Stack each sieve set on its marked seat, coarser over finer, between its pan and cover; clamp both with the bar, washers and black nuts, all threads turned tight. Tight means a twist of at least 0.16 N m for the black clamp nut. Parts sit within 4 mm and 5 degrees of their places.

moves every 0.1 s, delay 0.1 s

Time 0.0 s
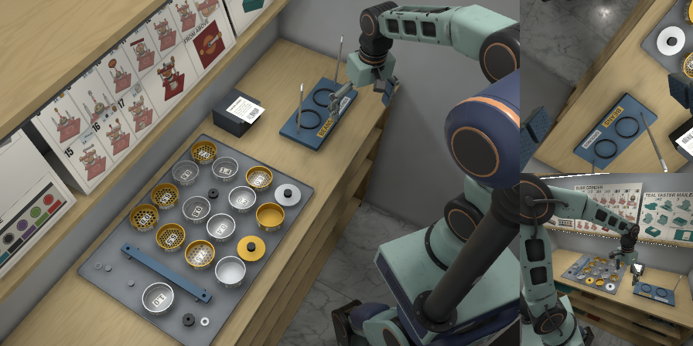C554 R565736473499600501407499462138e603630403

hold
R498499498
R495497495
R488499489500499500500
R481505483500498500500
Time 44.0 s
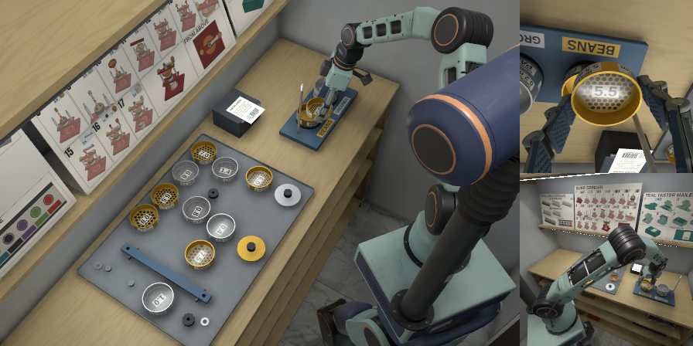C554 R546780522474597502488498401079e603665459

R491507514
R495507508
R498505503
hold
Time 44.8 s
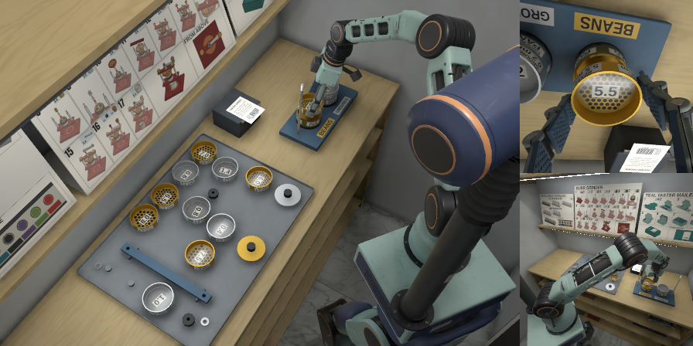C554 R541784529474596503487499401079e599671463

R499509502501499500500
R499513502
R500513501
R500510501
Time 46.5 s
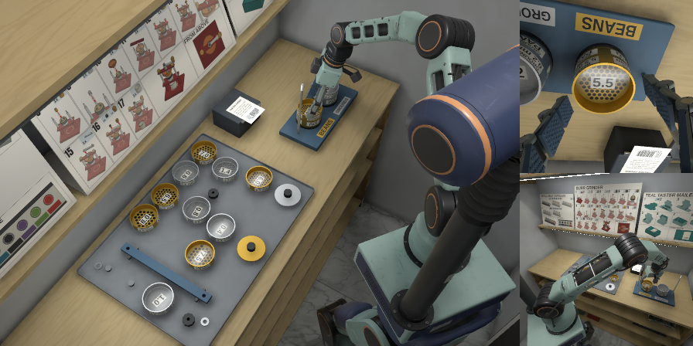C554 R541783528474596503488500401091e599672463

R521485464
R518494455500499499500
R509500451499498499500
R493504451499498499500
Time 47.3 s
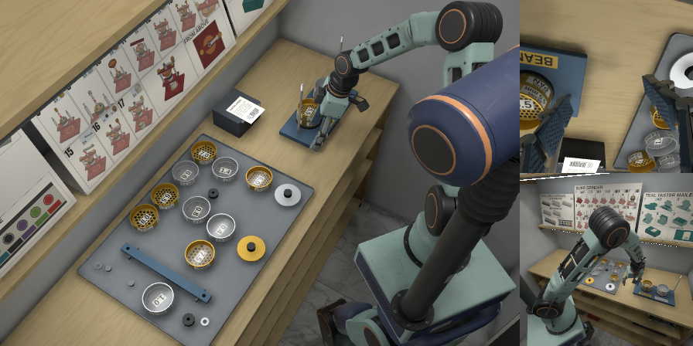C554 R540781491476597503492501400091e600650446

R464506460499498499500
R462506461500497498500
R462506463500497498500
R460506464
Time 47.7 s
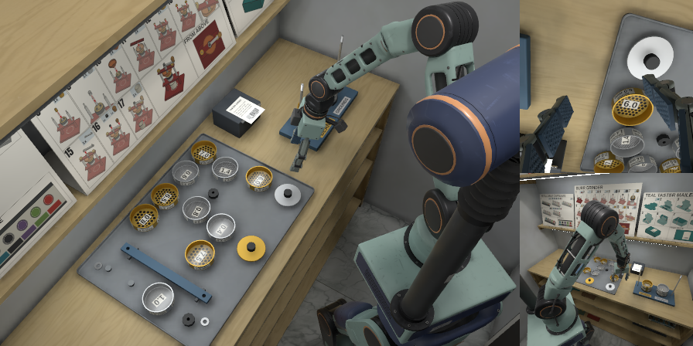C554 R524783474478598502496501400091e587648441

R460506465500498499500
R460507463500497499500
R460507464500498499500
R460507465500498499500
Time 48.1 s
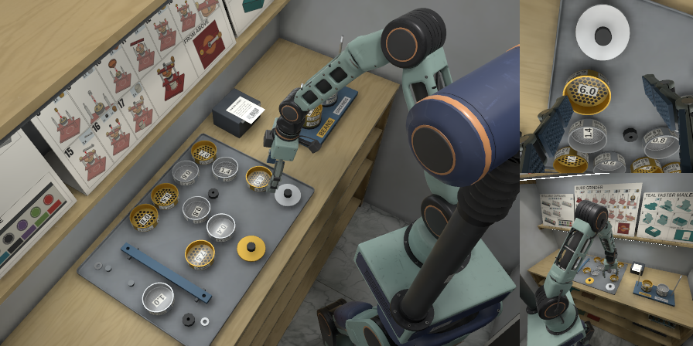C554 R507786458480598501499501400091e572649435

R460507464500498499500
R461508465500498499500
R462508466
R465508469500499500500
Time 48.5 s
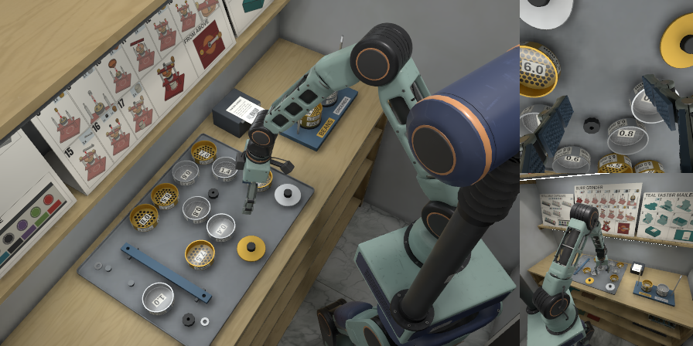C554 R489789442482598500502500400091e557652428

R470507473500499500500
R475507478500499500500
R480507482
R486508487
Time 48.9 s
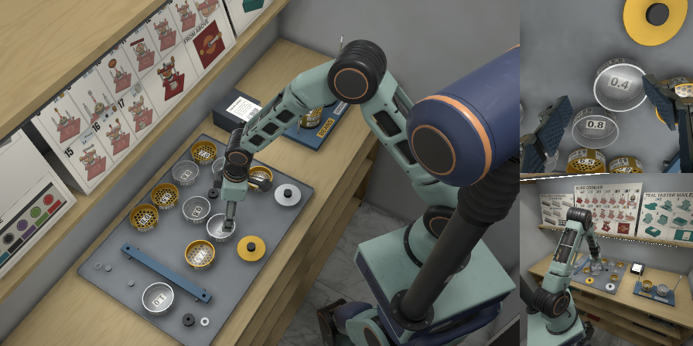C554 R477793431483598500503500400091e546657422

R490507492
R495504496
R499501499
hold
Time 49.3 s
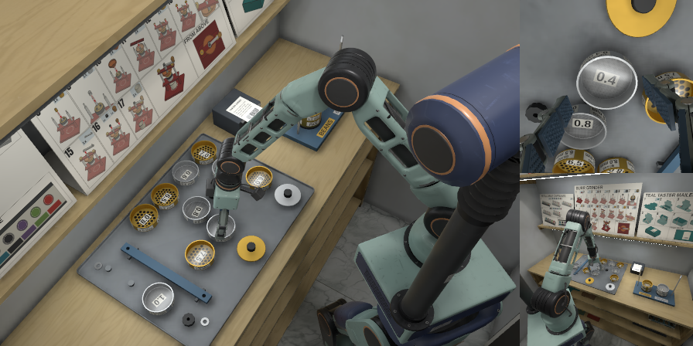C554 R473795427482598500503500400091e542659420

hold
R500505499
R500511498
R500515498
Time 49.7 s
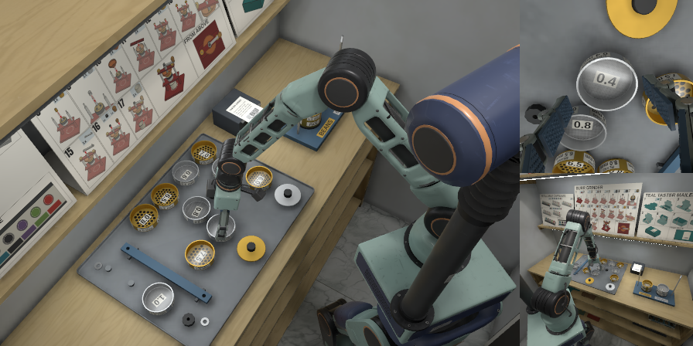C554 R474796427482598500503500400091e541660420

R500516499
R500513499
R500509499
R500505500
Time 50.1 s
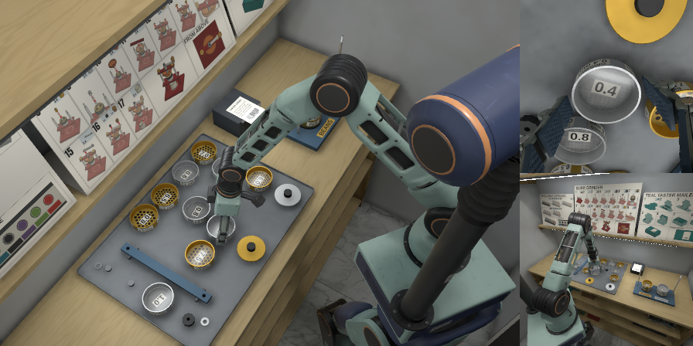C554 R473802427482598500503500400091e538664420

R500502500
hold
R500500500500499500481
hold
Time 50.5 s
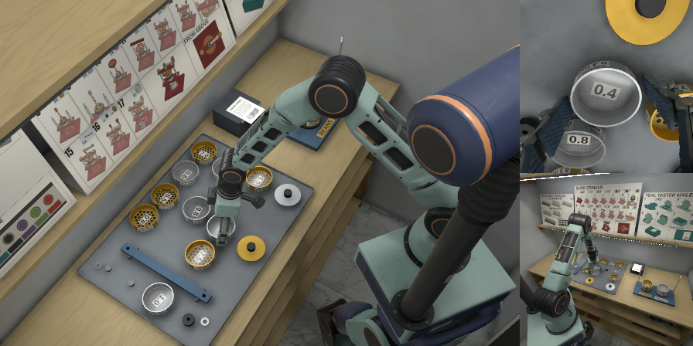C554 R473803427482598500503500400091e538664420

hold
hold
hold
hold
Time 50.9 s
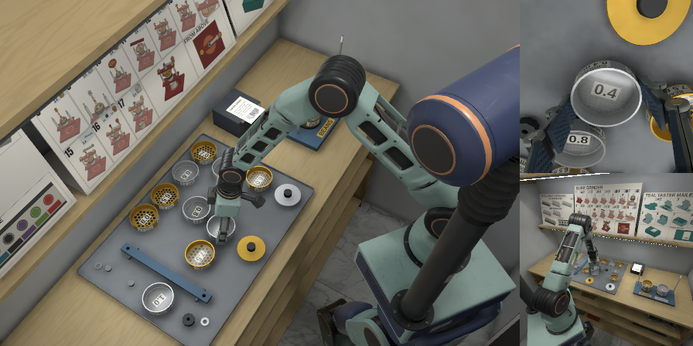C554 R473803427482598500504500400078e538664421

R500500500500500500494
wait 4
R501493500
R502487502
R510485510500501500500
R519487519499502500500
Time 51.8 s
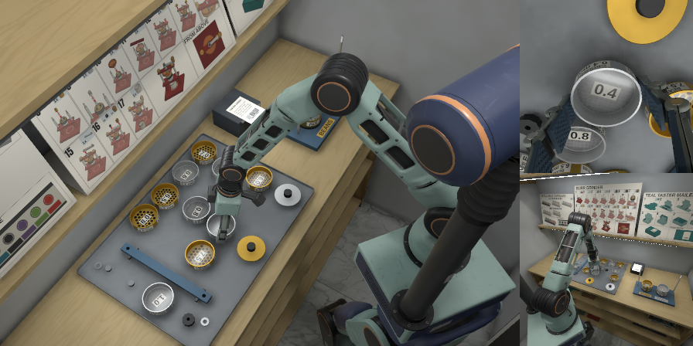C554 R474801427482598500504500400078e539663420

R527487528499504500500
R532488533500507500500
R536488536500510500500
R538489537500512500500
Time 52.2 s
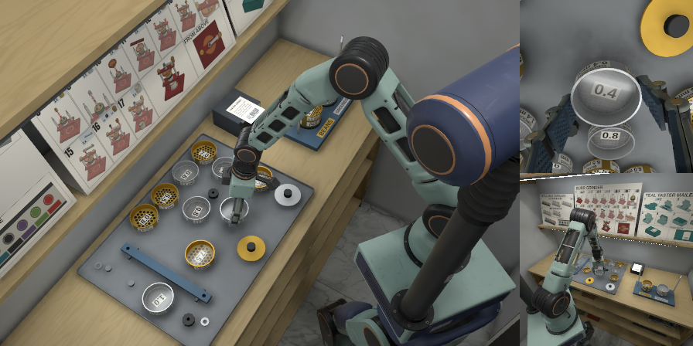C554 R485795439482598500497500400078e549657426

R538489538500512499500
R537490538500513499500
R538490538500514500500
R539491538500514500500
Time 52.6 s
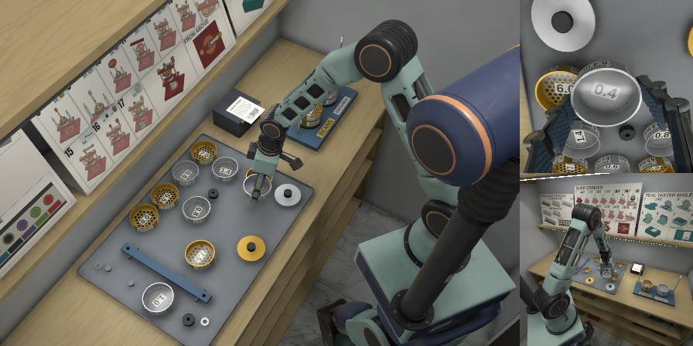C554 R501790455482598504479500402078e560651431

R538490538500514499500
R537491538500515499500
R538491538500516499500
R538491539500516500500
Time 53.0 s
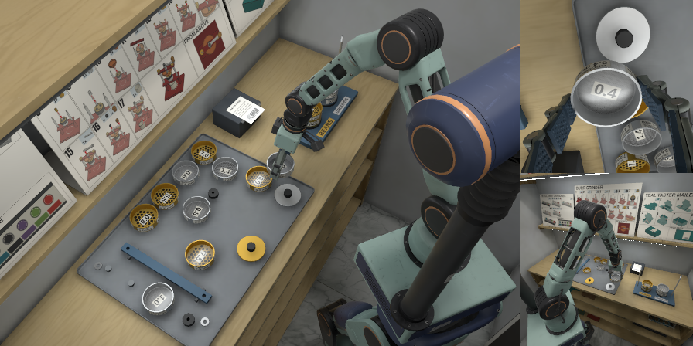C554 R517786472484598507458499409078e571648435

R537491539500516500500
R537491539500516500500
R537491540501516499500
R537491540501516499500
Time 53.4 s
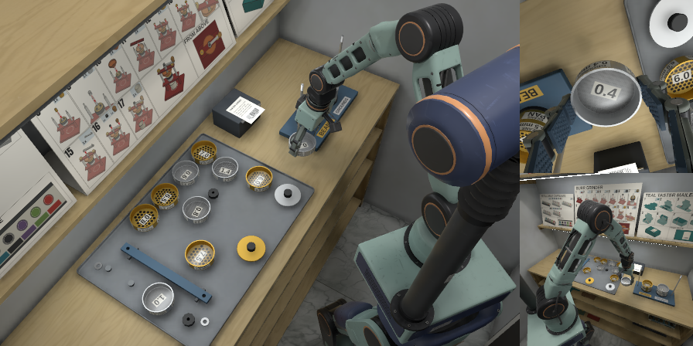C554 R534783489485598510437499422078e580647438

R536492541500516499500
R535492541500516500500
R533492542500515500500
R532491543501514500500
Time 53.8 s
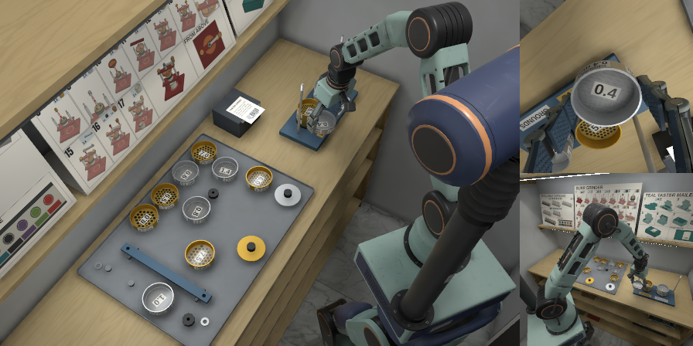C554 R549779507489599513420499440078e585649442

R529492545501514499500
R526493547501513499500
R517493549500512500500
R507495548501511500500
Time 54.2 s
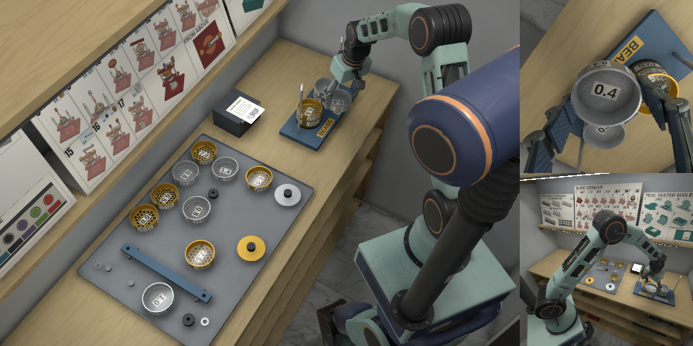C554 R562775527492599515409499458078e588655449

R493498543501509499500
R482501536501507499500
R480503529501505500500
R484505523502503500500
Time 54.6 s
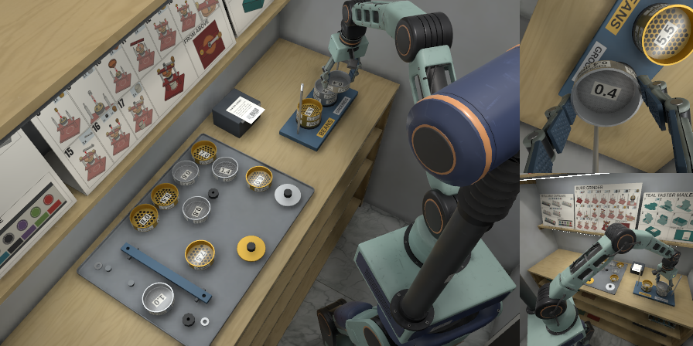C554 R560774546495599515404499471078e584668459

R490507515
R495508509
R498504504
R499501501500501501500
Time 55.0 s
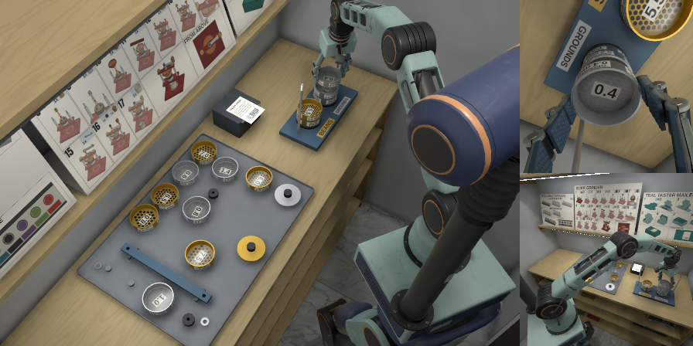C554 R556777553495599516404500473078e580676463

hold
R500500500500500500500
hold
R500505501
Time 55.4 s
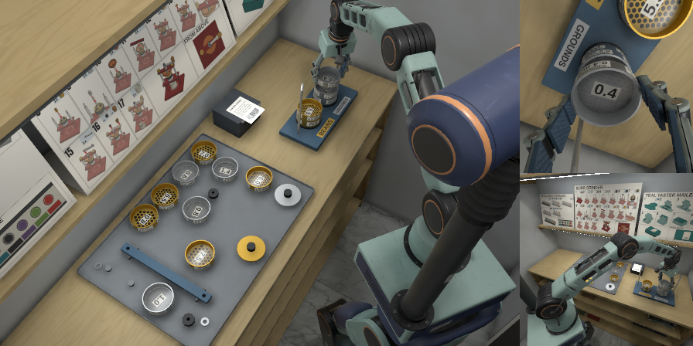C554 R555778553495599516403499474078e580677463

R500510501
R500513501501500500500
R500513501
R500511500
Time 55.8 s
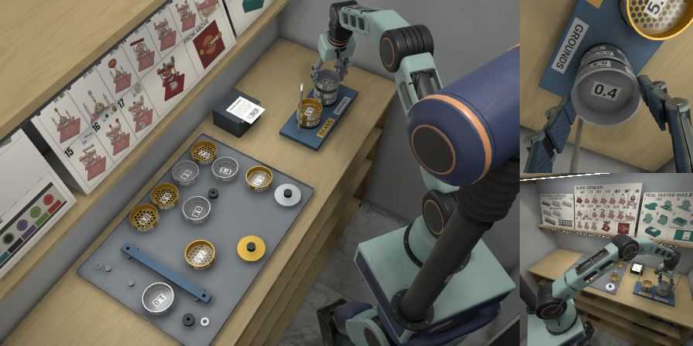C554 R555782554495598517404500474078e580679464

R500508500
R500504500
R500502500500500500513
hold
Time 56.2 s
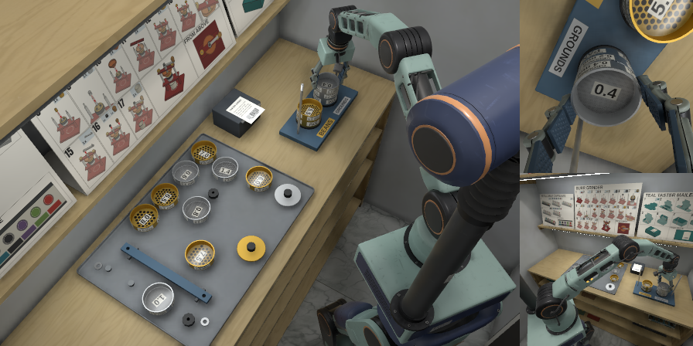C554 R555785554495598517403500474078e580680465

hold
hold
hold
hold
R500492500
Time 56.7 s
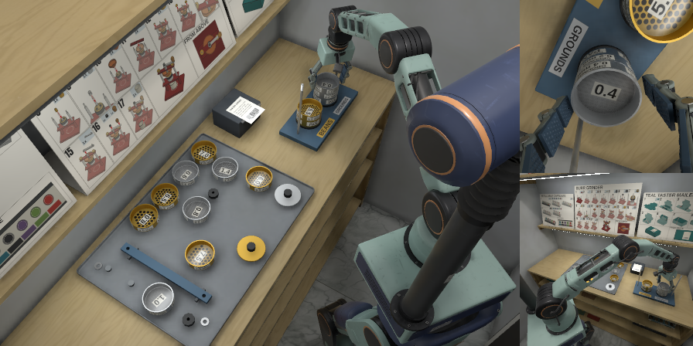C554 R555785554495598517403500474091e580680465

R501484499
R506480491
R512481482
R520487470499500500500
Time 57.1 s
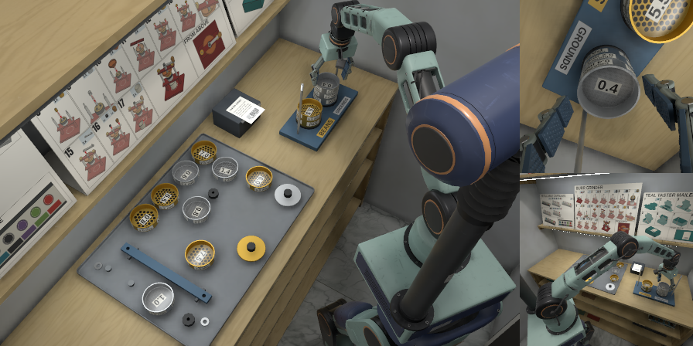C554 R557779551495598517404500474091e581676463

R523494460498500500500
R513499452497500500500
R498501448497500499500
R482503449497500499500
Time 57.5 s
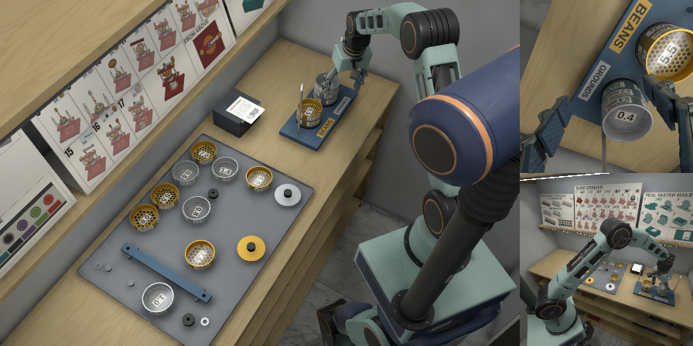C554 R564777533495599515403499474091e585661454

R472504454497500499500
R465505458496500499500
R461505460496500499500
R459504462496500499500
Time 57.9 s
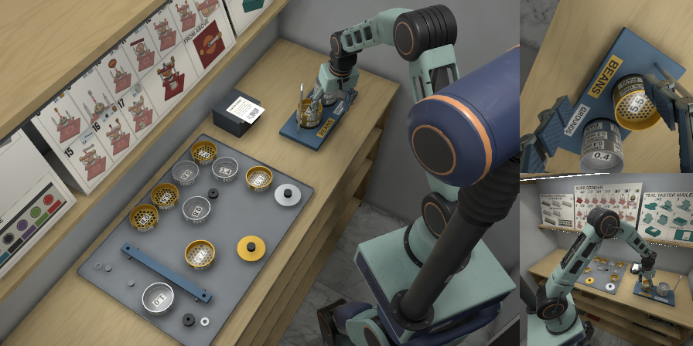C554 R551778513496599512403499474091e579653444

R458504464497500499500
R457504465497500499500
R457504465497500499500
R457506465496500499500
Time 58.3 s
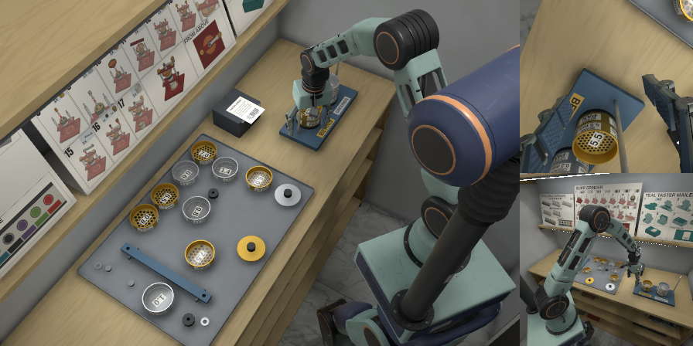C554 R533780497498600507403500474091e569651438

R457507466
R457509467497500500500
R459511468497499500500
R463513472
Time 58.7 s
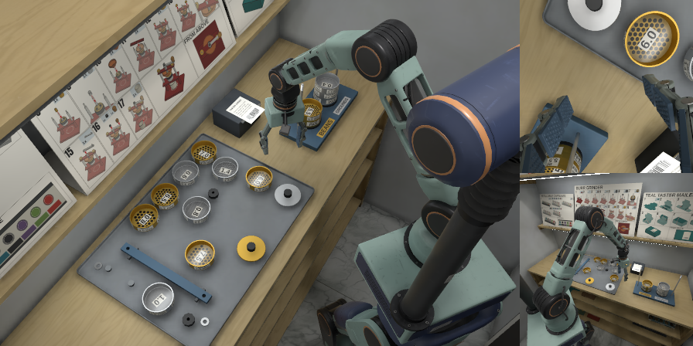C554 R514784482499600503403500474091e559654433

R468514475499500500500
R475516480499500500500
R482517486
R489516492
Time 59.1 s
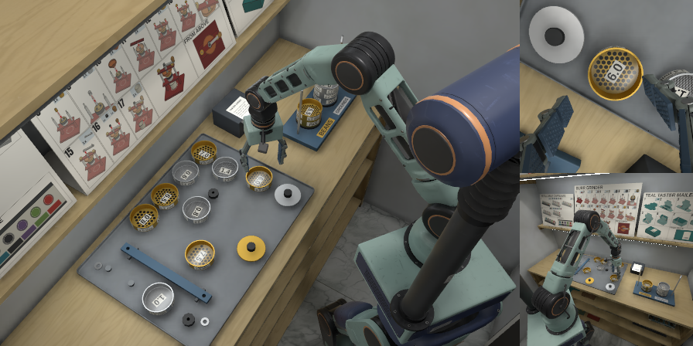C554 R502790472500600501404500473091e550659430

R495513495
R498507499
hold
hold
